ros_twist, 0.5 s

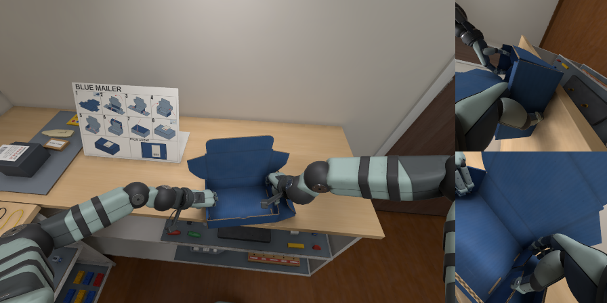R 502 -102 895, 0 1 -100, 97 26 1, 60, tips 12 3 104, 18 75 105, 4 76 105, -11 75 103. L 469 113 835, 37 -4 -93, -20 97 -12, 5, tips 13 -29 105, 17 -46 104, 3 -47 105, -11 -48 102. Base. Head 6 49. Camera 126 9 1513, 66 7 -75, 11 -99 0

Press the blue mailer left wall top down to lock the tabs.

right_twist: {linear: {x: 0.001, y: -0.001, z: 0.000}, angular: {x: 0.00, y: 0.00, z: 0.00}}
right_gripper: {position: 0.060}
right_thumb: {thumb_x: 0.000, thumb_y: 0.000, thumb_z: 0.000}
right_index: {index_x: 0.000, index_y: 0.000, index_z: 0.000}
right_middle: {middle_x: 0.000, middle_y: 0.000, middle_z: 0.000}
right_ring: {ring_x: 0.000, ring_y: 0.000, ring_z: 0.000}
left_twist: {linear: {x: -0.003, y: 0.001, z: 0.005}, angular: {x: -0.01, y: 0.19, z: 0.00}}
left_gripper: {position: 0.000}
left_thumb: {thumb_x: 0.000, thumb_y: 0.000, thumb_z: 0.000}
left_index: {index_x: 0.000, index_y: 0.000, index_z: 0.000}
left_middle: {middle_x: 0.000, middle_y: 0.000, middle_z: 0.000}
left_ring: {ring_x: 0.000, ring_y: 0.000, ring_z: 0.000}
cmd_vel: {linear: {x: 0.000, y: 0.000}, angular: {z: 0.000}}
head: {pan: 0.00, tilt: 0.00}
